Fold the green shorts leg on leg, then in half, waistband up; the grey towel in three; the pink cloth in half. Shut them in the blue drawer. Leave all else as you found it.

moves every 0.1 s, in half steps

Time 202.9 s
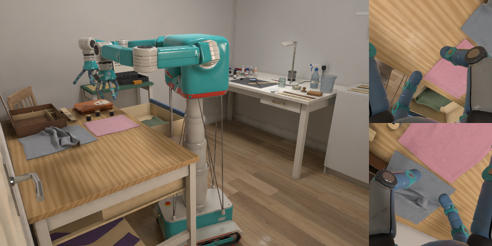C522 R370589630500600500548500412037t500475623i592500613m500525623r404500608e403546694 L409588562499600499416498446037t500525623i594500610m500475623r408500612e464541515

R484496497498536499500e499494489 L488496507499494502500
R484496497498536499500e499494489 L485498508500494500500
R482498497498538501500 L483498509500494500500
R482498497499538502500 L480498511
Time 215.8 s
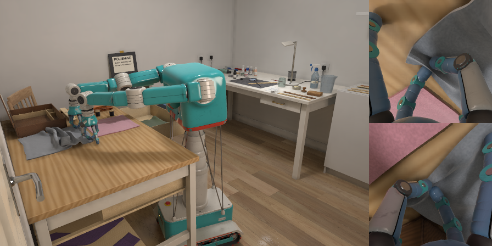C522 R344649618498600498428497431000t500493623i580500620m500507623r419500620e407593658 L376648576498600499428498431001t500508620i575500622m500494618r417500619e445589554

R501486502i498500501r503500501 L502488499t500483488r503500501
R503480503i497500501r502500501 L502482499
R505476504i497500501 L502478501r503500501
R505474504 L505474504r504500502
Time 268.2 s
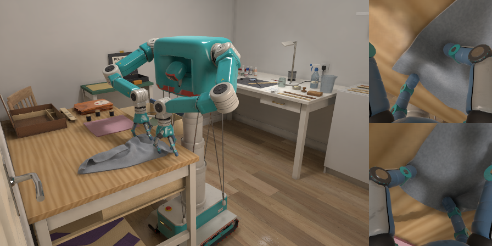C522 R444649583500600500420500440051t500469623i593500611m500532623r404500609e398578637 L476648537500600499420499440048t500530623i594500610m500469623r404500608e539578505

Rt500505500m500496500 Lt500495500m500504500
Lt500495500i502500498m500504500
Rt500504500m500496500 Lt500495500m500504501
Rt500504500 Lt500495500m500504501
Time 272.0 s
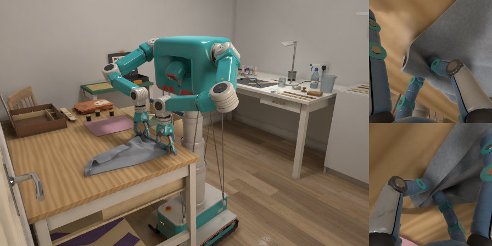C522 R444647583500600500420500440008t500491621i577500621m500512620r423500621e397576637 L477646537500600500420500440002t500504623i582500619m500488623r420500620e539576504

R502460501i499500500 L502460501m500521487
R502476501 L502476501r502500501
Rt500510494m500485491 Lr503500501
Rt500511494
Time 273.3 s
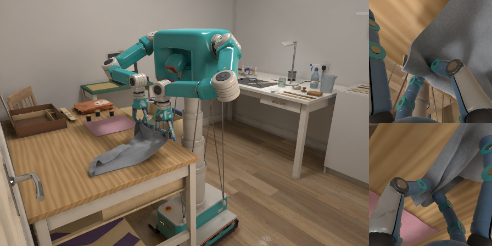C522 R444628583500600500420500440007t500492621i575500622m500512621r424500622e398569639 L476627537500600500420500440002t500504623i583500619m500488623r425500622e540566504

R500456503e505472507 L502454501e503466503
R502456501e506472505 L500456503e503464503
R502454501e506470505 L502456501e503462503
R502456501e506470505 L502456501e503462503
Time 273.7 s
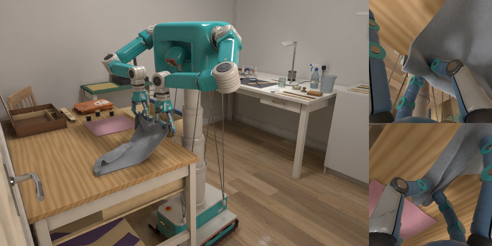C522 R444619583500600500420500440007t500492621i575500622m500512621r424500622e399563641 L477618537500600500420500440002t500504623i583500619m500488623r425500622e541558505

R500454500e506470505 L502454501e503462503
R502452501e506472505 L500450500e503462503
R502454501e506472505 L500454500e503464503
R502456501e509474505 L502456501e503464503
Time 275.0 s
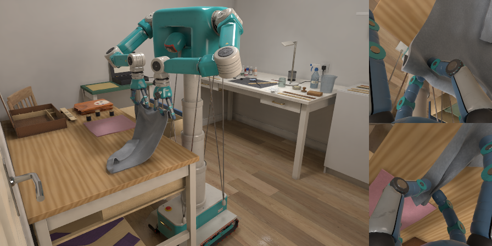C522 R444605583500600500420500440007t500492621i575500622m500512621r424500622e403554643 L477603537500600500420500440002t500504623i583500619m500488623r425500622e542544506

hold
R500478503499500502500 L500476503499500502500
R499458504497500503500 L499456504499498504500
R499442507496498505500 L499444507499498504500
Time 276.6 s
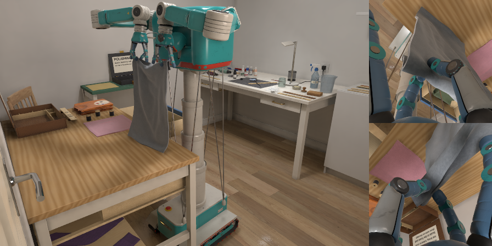C522 R445549595488599491423485438007t500492621i575500622m500512621r424500622e390504638 L477548549488599491423485438002t500504623i583500619m500489623r425500622e531511500

R514428527499500504500e505436504 L515428526499500502500e487430503
R515434526t500511494e506432508 L515434526497500503500e491436505
R516438524497500503500e510430510 L514440524e491448505
R515446523 L513448521499500502500
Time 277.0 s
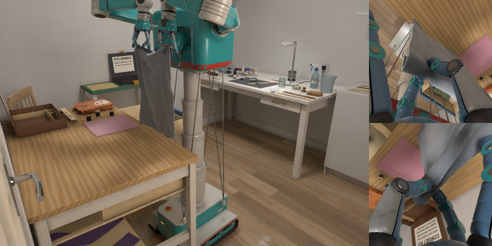C522 R448536600486598490423482438007t500492621i575500622m500513621r424500622e391489639 L480535554486599490423483438002t500504623i583500619m500489623r425500622e529498502

R513456519499500502500 L514456517
R508474509t500511493 L510474510
L502488504
R502496501
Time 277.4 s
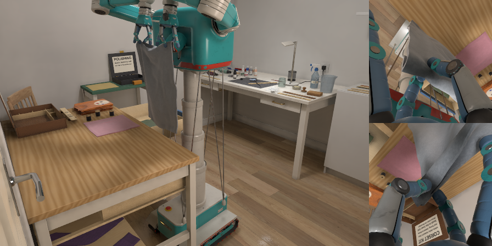C522 R449532602485598490423482439007t500493621i575500622m500513621r424500622e392484640 L481531556486598490423483438002t500504623i583500619m500489623r425500622e528494502

hold
hold
hold
hold
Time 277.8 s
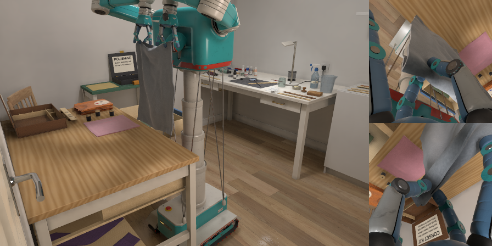C522 R449532602485598490423482439007t500493621i575500622m500513621r424500622e392484640 L481531556486599490423483438002t500504623i583500619m500489623r425500622e528494502

R502496501
hold
L502496501499500502500
hold
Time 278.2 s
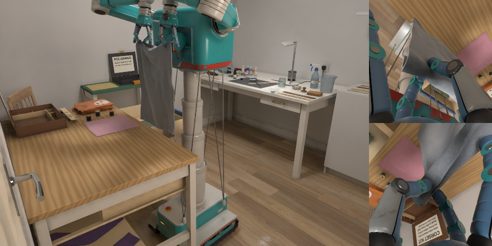C522 R449532602485598490423482439007t500493621i575500622m500513621r424500622e392484640 L481531556486598490423482438002t500504623i583500619m500489623r425500622e528494502

hold
hold
hold
hold
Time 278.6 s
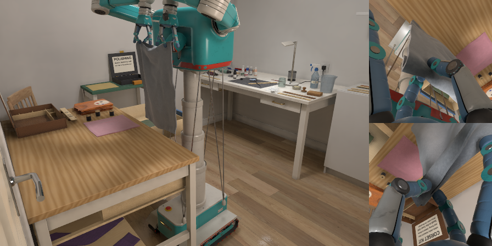C522 R449532602485598490423482439007t500493621i575500622m500513621r424500622e392484640 L481531556485598490423482438002t500504623i583500619m500489623r425500622e528494502

hold
hold
hold
hold
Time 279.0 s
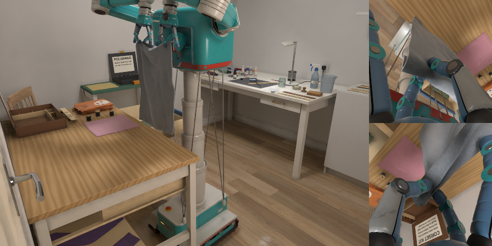C522 R449532602485598490423482438007t500493621i575500622m500513621r424500622e392484640 L481531556485598490423482438002t500504623i583500619m500489623r425500622e528494502

hold
hold
hold
hold
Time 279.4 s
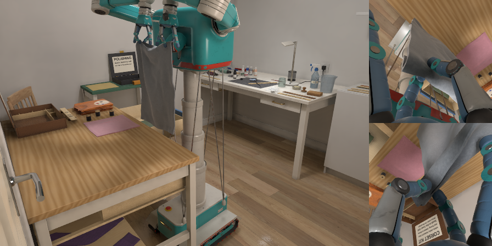C522 R449532602485598490423482439007t500493621i575500622m500513621r424500622e392484640 L481531556485598490423482438002t500504623i583500619m500489623r425500622e528494502

hold
hold
hold
hold
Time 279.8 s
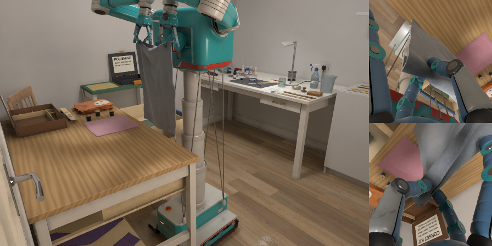C522 R449532602485598490423482439007t500493621i575500622m500513621r424500622e392484640 L481531556485598490423482438002t500504623i583500619m500489623r425500622e528494502

hold
hold
hold
hold
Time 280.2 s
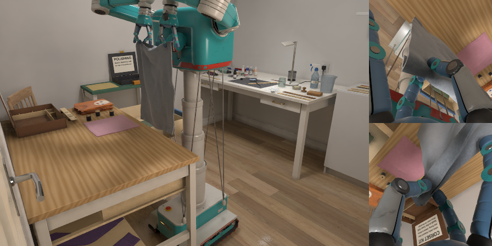C522 R449532602485598490423482439007t500493621i575500622m500513621r424500622e392484640 L481531556485598490423482438002t500504623i583500619m500489623r425500622e528494502

hold
hold
hold
hold
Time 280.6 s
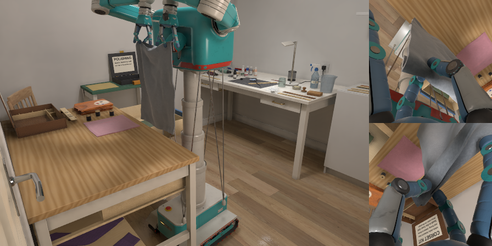C522 R449532602485598490423482439007t500493621i575500622m500513621r424500622e392484640 L481531556485598490423482438002t500504623i583500619m500489623r425500622e528494502

hold
hold
hold
hold
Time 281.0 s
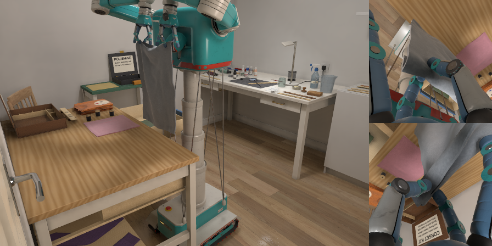C522 R449532602485598490423482439007t500493621i575500622m500513621r424500622e392484640 L481531556485598490423482438002t500504623i583500619m500489623r425500622e528494502

hold
hold
hold
hold
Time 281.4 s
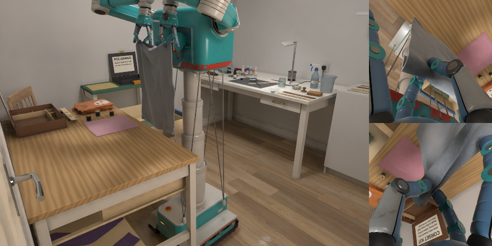C522 R449532602485598490423482439007t500493621i575500622m500513621r424500622e392484640 L481531556485598490423482438002t500504623i583500619m500489623r425500622e528494502

hold
hold
hold
hold
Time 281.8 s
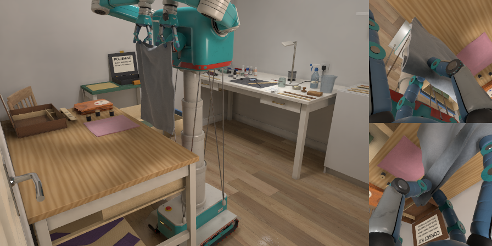C522 R449532602485598490423482439007t500493621i575500622m500513621r424500622e392484640 L481531556485598490423482438002t500504623i583500619m500489623r425500622e528494502

hold
hold
hold
hold
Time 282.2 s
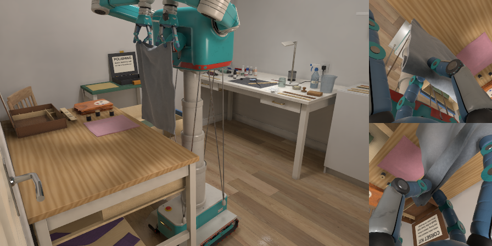C522 R449532602485598490423482439007t500493621i575500622m500513621r424500622e392484640 L481531556485598490423482438002t500504623i583500619m500489623r425500622e528494502

hold
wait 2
R508510506 L508510506
R511522509 L512522510
R506528505 L506528505
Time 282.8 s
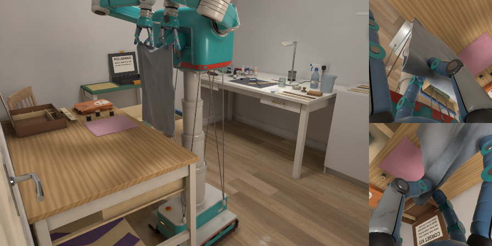C522 R450535603485598490423482438007t500493621i575500622m500513621r424500622e392486639 L482534557486598489423482438002t500504623i583500619m500489623r425500622e527495502

R495528496 L495528496
R480528486 L480528486
R469526477 L470526480
R464524475499500502500 L464524475
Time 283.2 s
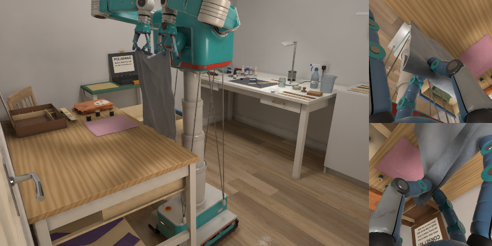C522 R446541600485598490423482438007t500493621i575500622m500513621r424500622e390491640 L479541554486598490423482438002t500504623i583500619m500489623r425500622e527501502

R462522474497500503500 L462522474497502503500
R462524474 L462524474
R462528474497500503500 L462528474499500504500
R460532472496500505500 L462532474498500506500
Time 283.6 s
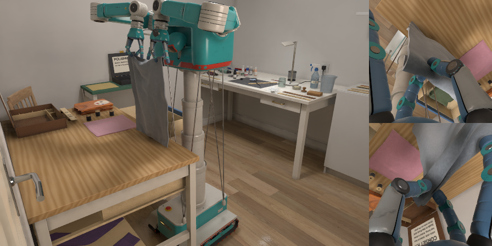C522 R439547595484598489423481439007t500493621i575500622m500513621r424500622e388496643 L471546549484598489423481439002t500504623i583500619m500489623r425500622e527506501

R462536471496500505500 L462536474495500506500
R463540472496500505500 L462540474495500506500
R462542474495500506500 L462542474498500506500
R462542474495500506500 L462544474498500506500
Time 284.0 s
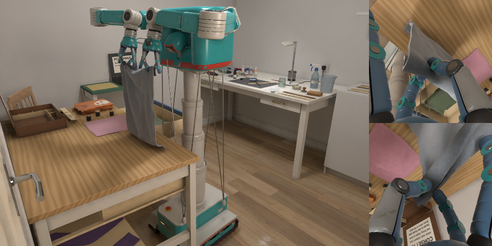C522 R429557588480597486424476439007t500493621i575500622m500513621r424500622e386502644 L461556542480597486424476439002t500504623i583500619m500489622r425500622e526512502

R460544472496500505500 L462544474495500506500
R460546472496500505500 L460546472495500506500
R460546472495500506500 L460546472496500505500
R462546471495500506500 L460548472498500506500
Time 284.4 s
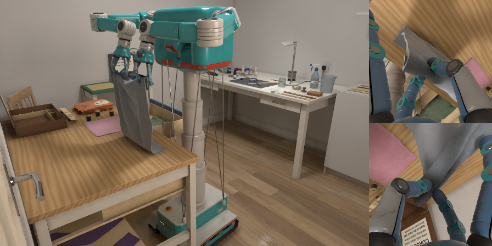C522 R421566582477596484425472440007t500493621i575500622m500513621r424500622e386508645 L454565536478596484425472440002t500504623i583500619m500489622r425500622e524518503

R462548471496500505500 L460548472496500507500
R460548472496500505500e503520497 L460548472495500506500
R460548472496500505500e504522495 L460548472495500506500
R460546472495500506500 L460546472496500507500
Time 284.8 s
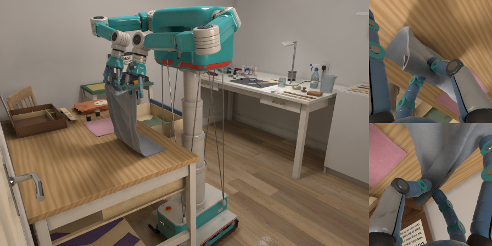C522 R411579575473595481426467441007t500493621i575500622m500513621r424500622e386513645 L443578529473594481426467441001t500504623i583500619m500489622r425500622e521524505

R460548472495500506500 L462548474498500506500
R460546472496500505500 L462546474496500505500
R460544472496500505500 L462546474495500506500
R462544474495500506500 L462544474495500506500
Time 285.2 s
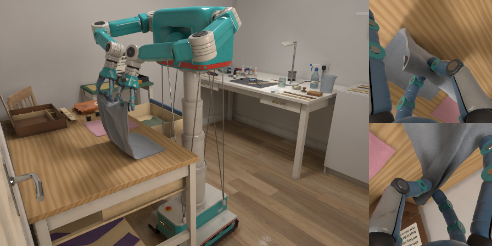C522 R402590568470593479427463442007t500493621i575500622m500512621r424500622e388520643 L435589523470593479427463442001t500504623i583500619m500489622r425500622e518530508

R465544473495500506500 L462544474495500506500
R465542473496500505500 L464542475496500507500
R465542473496500505500 L465542476498500506500
R465542476496500505500e516522484 L466540475496500505500
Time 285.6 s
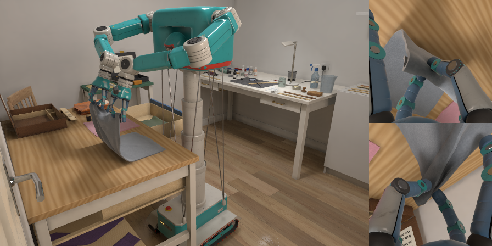C522 R395599563467591477429459443007t500493621i575500622m500512621r424500622e391526640 L427598518467591477429459443001t500504623i583500619m500489622r425500622e513535513

R467540478496500505500 L467540478496500505500
R468536479496500505500 L468538479496500505500
R470536480496500505500 L470534480496500505500
R473532480496500505500 L473532480496500505500
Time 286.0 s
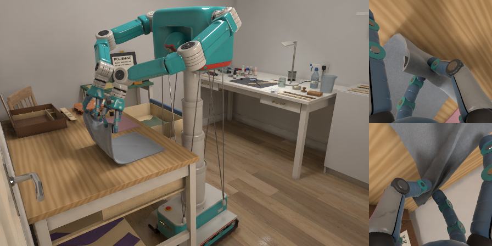C522 R387609557464590474430455444006t500493621i575500622m500512621r424500622e395532637 L419608512464590474430456444001t500504623i583500619m500489622r425500622e508540518

R474530481496500505500 L474532481496500505500
R476528482 L476530482496500505500
R477526484497500503500 L476526485
R480522486497500503500 L479522485499500504500
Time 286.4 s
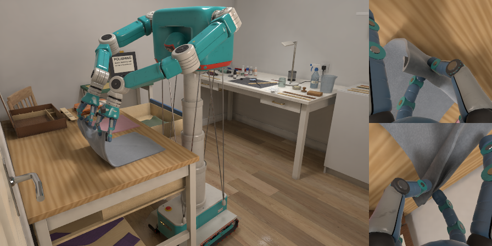C522 R381616553461588473431453445006t500493621i575500622m500512621r424500622e400536633 L413615507462588473431453445001t500504623i583500619m500489622r425500622e502543525

R483520489497500503500 L482518488
R489510494 L491510492497498503500
hold
R502496501
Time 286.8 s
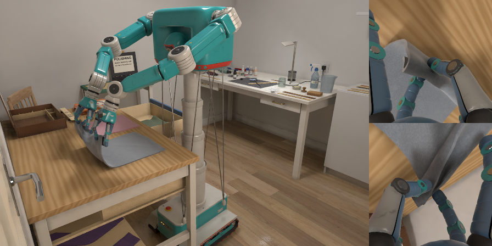C522 R378619551460587472432451445006t500493621i575500622m500512621r424500622e402539631 L411618505460587471433451445001t500504623i583500619m500489622r425500622e499544529

hold
hold
hold
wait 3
Re496500499 Le499502494
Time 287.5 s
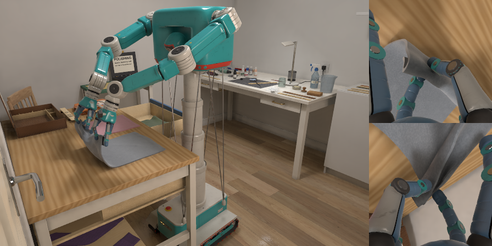C522 R378619551460587472432451445006t500493621i575500622m500512621r424500622e402539631 L411618505460587471433451445001t500504623i583500619m500489622r425500622e499544529

Re492502501 Le502504488
Re489506504 L502496501e503510487
R500494500e488508505 Le506512487
Re488510505 Le504514485
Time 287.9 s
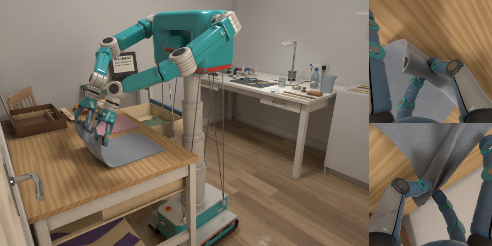C522 R378619551460587472432451445006t500493621i575500622m500512621r424500622e400540632 L411618506460587471433451445001t500504623i583500619m500489622r425500622e500546527

R502494501e486510504 Le506514484
Re485512506 Le506516484
Re485514506 L502496501e506518484
Re485516506 Le507520482
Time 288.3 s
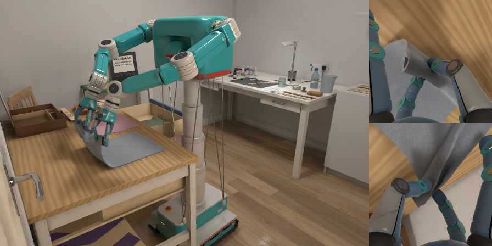C522 R378619551460587472432451445006t500493621i575500622m500512621r424500622e397542633 L411618505460587471433451445001t500504623i583500619m500489622r425500622e501549523

Re486518507 Le506522484
Re486516507 Le506520484
R502494501e488516505 Le504520485
Re488518505 Le503520487
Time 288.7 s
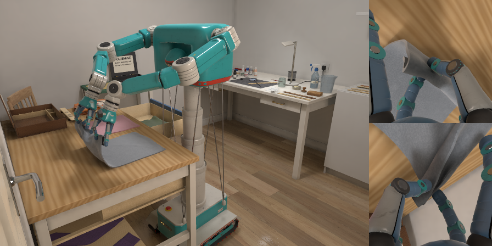C522 R378619551460587472432451445006t500493621i575500622m500512621r424500622e394546634 L411618505460587471433451445001t500504623i583500619m500489622r425500622e502554519

Re489518504 Le503522487
Re489518504 Le503522487
Re491518505 Le503522487
Re491520505 Le503522490
